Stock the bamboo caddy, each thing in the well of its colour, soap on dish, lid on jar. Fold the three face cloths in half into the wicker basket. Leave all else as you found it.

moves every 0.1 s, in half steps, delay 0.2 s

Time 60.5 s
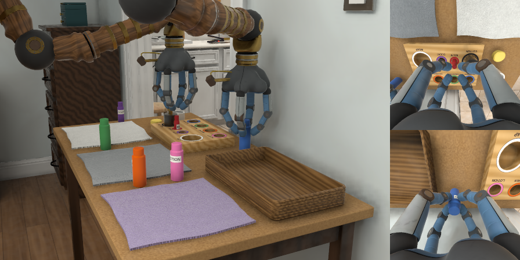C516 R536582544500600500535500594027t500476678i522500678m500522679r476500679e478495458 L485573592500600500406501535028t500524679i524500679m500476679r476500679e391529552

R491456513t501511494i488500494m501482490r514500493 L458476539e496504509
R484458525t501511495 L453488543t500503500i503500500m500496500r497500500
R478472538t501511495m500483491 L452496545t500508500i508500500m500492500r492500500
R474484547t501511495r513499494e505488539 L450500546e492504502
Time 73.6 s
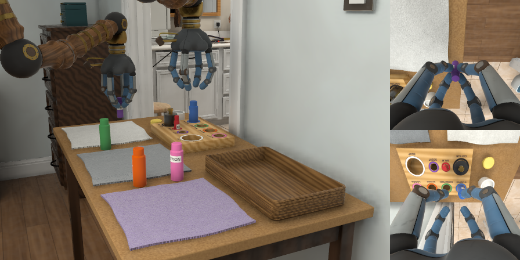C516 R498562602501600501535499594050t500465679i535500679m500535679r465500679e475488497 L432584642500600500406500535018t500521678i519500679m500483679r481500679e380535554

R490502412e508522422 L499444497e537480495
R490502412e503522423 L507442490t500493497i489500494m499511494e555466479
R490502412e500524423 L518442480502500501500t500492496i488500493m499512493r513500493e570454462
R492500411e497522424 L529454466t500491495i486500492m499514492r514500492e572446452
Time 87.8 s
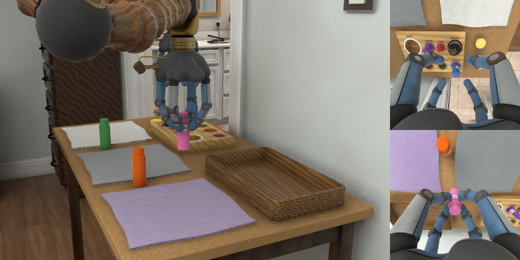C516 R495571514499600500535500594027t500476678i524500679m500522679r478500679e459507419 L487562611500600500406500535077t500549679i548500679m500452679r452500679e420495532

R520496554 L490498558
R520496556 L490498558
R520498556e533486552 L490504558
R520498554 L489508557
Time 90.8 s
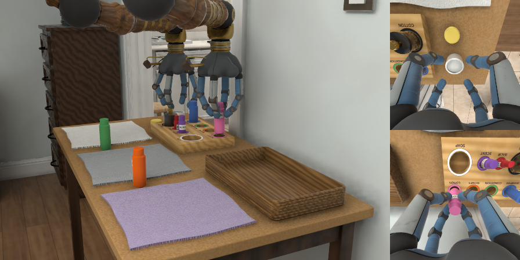C516 R519578571500600500535500594027t500476678i524500679m500522679r478500679e477495476 L484585638500600500406500535077t500549679i548500679m500451679r452500679e422501554

R497508498
R496508499
R497508501
R497508501
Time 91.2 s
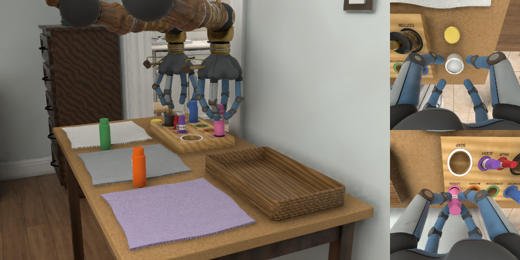C516 R519580571500600500535500594027t500476678i524500679m500522679r478500679e476495476 L484585638500600500406500535077t500549679i548500679m500451679r452500679e422501554

R497508501
R498508499i484501491m500485492r516501491
R498508499
R497508501
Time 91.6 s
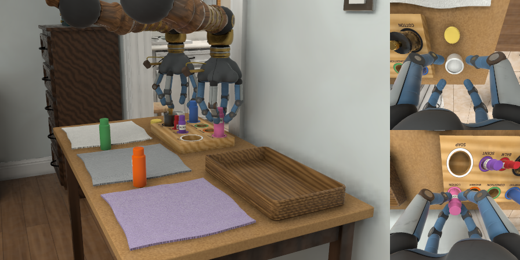C516 R519582571500600500535500594027t500476678i524500679m500522679r478500679e476496477 L484585638500600500406500535077t500549679i548500679m500451679r452500679e422501554

R497508501
R498506499
R497506498
R497506498
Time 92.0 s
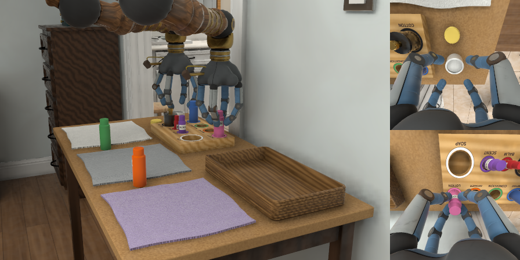C516 R519585571500600500535500594027t500476678i523500679m501522679r478500679e475497477 L484585638500600500406500535077t500549679i548500679m500451679r452500679e422501554

R498506499
R497504501
R496504499
hold
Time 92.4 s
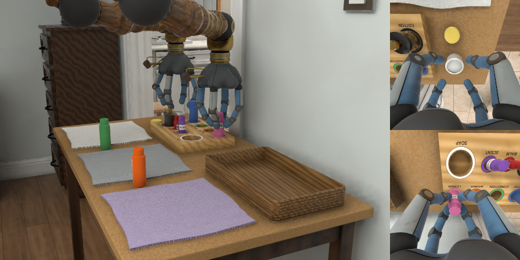C516 R519586571500600500535500594026t500476678i523500678m501522679r478500679e475497478 L484585638500600500406500535077t500549679i548500679m500451679r452500679e422501554

hold
R498498499
hold
hold
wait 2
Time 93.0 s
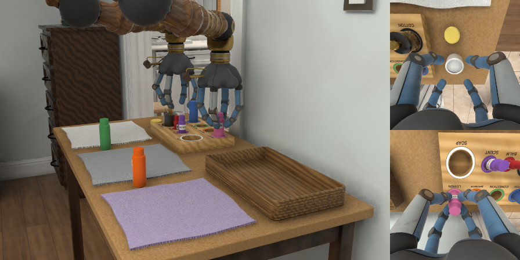C516 R519586571500600500535500594026t500476678i523500678m501522679r478500679e475497478 L484585638500600500406500535077t500549679i548500679m500451679r452500679e422501554

hold
Rt500505498i491501496m500492496r509500496
Rt500501500i499500500m500499500r501500500 L497502501
Rt500499500i501500500m500501500r499500500 L498504499
Rt500498500i501500500m500501500r499500500 L498506499
Rt500498499i502500499m500502499r498500499 L498508499
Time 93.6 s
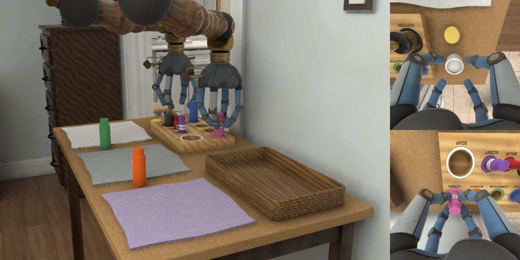C516 R519586571500600500535500594029t500475679i525500679m501523679r476500680e475497478 L484585638500600500406500535077t500549679i548500679m500451679r452500679e422501554

Rt500497499i502500499m500502499r498500499 L496510499
Rt500492500i509500500m500511500r490500499 L496510499
Ri509500501r490500500 L498510499
L498510499
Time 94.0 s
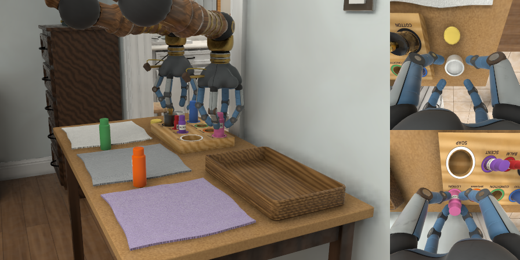C516 R519586571500600500535500594036t500471678i527500678m501526678r473500679e475497478 L484588637500600500406500535077t500549679i548500679m500451679r452500679e422502554

L497510501
R497498501t500499500 L497510501
L497510501
L497510498
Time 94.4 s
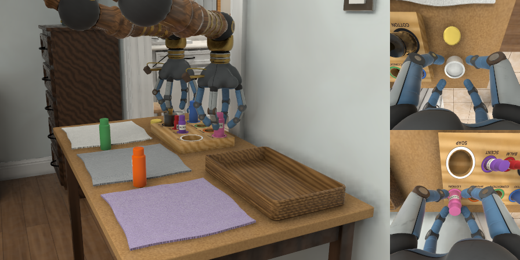C516 R519586571500600500535500594050t500466679i535500679m501535679r465500679e475497478 L484590637500600500406500535077t500549679i548500679m500451679r452500679e421503555

Rm499500500 L497510498
L498508499
L497508501
L497506501
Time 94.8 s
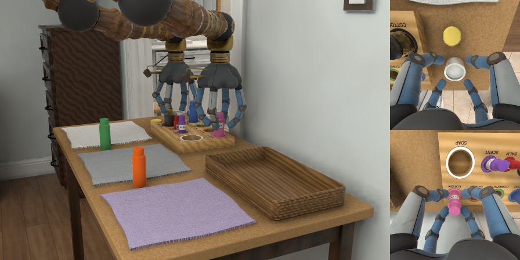C516 R519586571500600500535500594050t500465679i535500679m500535679r465500679e475497478 L484593637500600500406500535077t500549679i548500679m500451679r452500679e421504556

L497504498
hold
hold
hold
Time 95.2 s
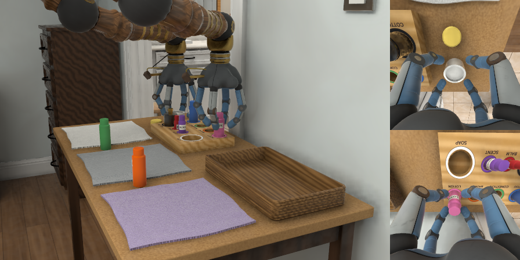C516 R519586571500600500535500594050t500465679i535500679m500535679r465500679e475497478 L484594637500600500406500535077t500549679i548500679m500451679r452500679e420504556

hold
Lt500498500i498500500m500503500r503500500
Lt500496500i495500500m500505500r505500500
Lm500505500
Lt500496500i495500500m500505500r505500500
Lt500496500i495500500m500505500r505500500
Lt500496500i495500500m500505500r505500500
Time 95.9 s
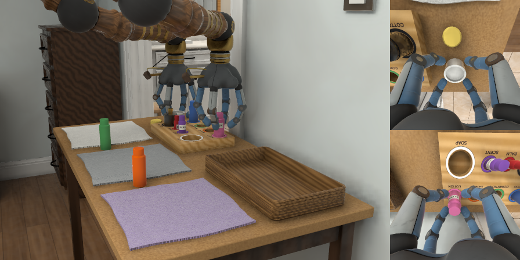C516 R519586571500600500535500594050t500465679i535500679m500535679r465500679e475497478 L484594637500600500406500535069t500544678i544500679m500456679r456500679e420504556

Lt500496500i495500500m500505500r505500500
Lt500496500i495500500m500505500r505500500
Lt500496500i495500500m500505500r505500500
Lt500496500i495500500m500506500r502500500
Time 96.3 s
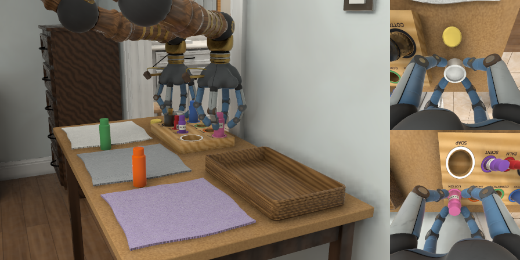C516 R519586571500600500535500594050t500465679i535500679m500535679r465500679e475497478 L484594637500600500406500535058t500539678i538500679m500462679r462500679e420504556

Lt500496500i495500500m500500499r500500499
Lt500496500i500500499m500500499r500500499
L497500501t500499499i496500498m500506497r506500498
Lt500495497i489500495m500515495r513500495
Lt500491495i482500493m500521492r519500493
Lt500489495i481499492m499520492r519499492
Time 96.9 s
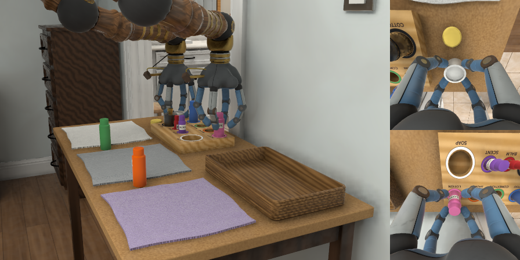C516 R519586571500600500535500594050t500465679i535500679m500535679r465500679e475497478 L484594637500600500406500535051t500536678i535501678m500465679r464501678e420504556

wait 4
R497496498
R497492498
R497484501
R497476501
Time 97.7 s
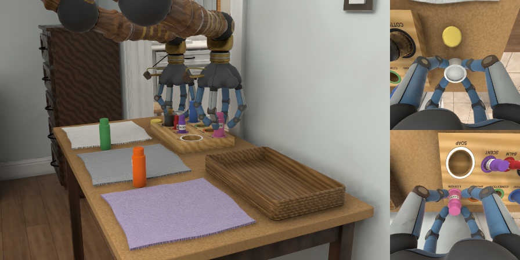C516 R519585571500600500535500594050t500465679i535500679m500535679r465500679e475497477 L484594637500600500406500535050t500535678i534501678m500465679r464501678e420504556

R498466499 L497496501
R498458499 L497492501
R498448499 L498488499
R495442497 L498482499
